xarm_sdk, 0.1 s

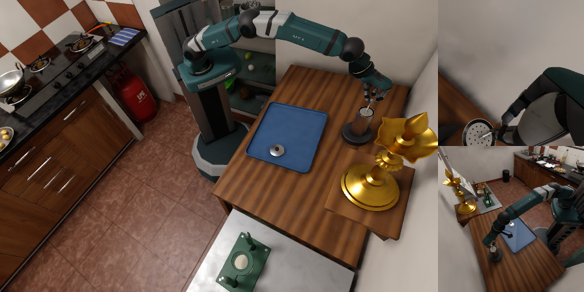R 666 488 232, 2 1 -100, 79 61 2, 1, tips 15 35 125, 16 58 126, 7 45 63. Base. Camera 1083 -164 963, -58 6 -81, 38 90 -20
arm.set_servo_cartesian([665.9, 488.5, 232.0, 178.8, 0.1, 127.9])
arm.set_gripper_position(13)
arm.move_thumb(15.0, 34.9, 124.6)
arm.move_index(15.8, 57.7, 125.7)
arm.move_middle(6.6, 45.1, 62.8)
base.move(0.0, 0.0, 0.0)

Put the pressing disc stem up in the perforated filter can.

arm.set_servo_cartesian([665.5, 488.3, 203.9, 178.8, 0.1, 128.0])
arm.set_gripper_position(0)
arm.move_thumb(15.5, 42.1, 122.1)
arm.move_index(17.0, 50.5, 123.1)
arm.move_middle(6.6, 45.0, 62.6)
